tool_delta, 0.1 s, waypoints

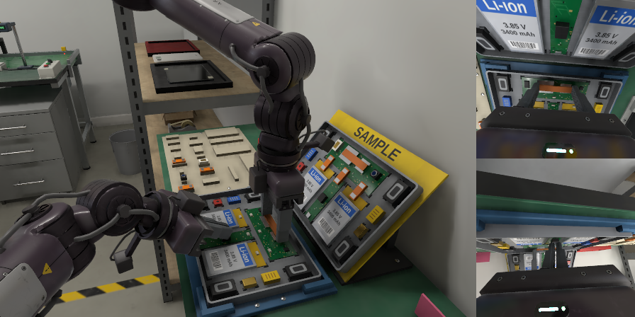R -28 376 433, 67 59 45, -55 -1 83, 2. L 64 378 460, 0 100 0, 28 0 -96, 65. Base. Camera 399, 0 47 88, 100 0 0

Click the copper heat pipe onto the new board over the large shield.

R511498507501504500504 L499499520500501500489 B500500500
